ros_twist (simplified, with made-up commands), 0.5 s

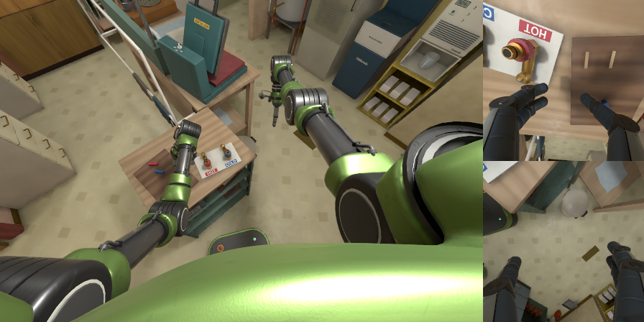R 690 -327 203, 10 -2 -100, 97 -21 10, 126, tips 0 -75 146, 12 74 147, -12 74 147. L 559 158 120, 12 5 -99, -46 89 -2, 48, tips 0 34 146, 12 -31 147, -12 -31 147. Base. Camera 96 -16 956, 42 -10 -90, -23 -97 0

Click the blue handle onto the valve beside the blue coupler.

right_twist: {linear: {x: 0.000, y: 0.000, z: 0.000}, angular: {x: 0.00, y: 0.00, z: 0.00}}
right_gripper: {position: 0.126}
right_thumb: {thumb_x: 0.000, thumb_y: 0.000, thumb_z: 0.000}
right_index: {index_x: 0.000, index_y: 0.000, index_z: 0.000}
right_middle: {middle_x: 0.000, middle_y: 0.000, middle_z: 0.000}
left_twist: {linear: {x: 0.018, y: 0.161, z: -0.046}, angular: {x: -0.07, y: -0.09, z: 0.70}}
left_gripper: {position: 0.019}
left_thumb: {thumb_x: 0.000, thumb_y: -0.015, thumb_z: -0.002}
left_index: {index_x: 0.000, index_y: 0.010, index_z: -0.002}
left_middle: {middle_x: 0.000, middle_y: 0.010, middle_z: -0.002}
cmd_vel: {linear: {x: 0.000, y: 0.000}, angular: {z: 0.000}}
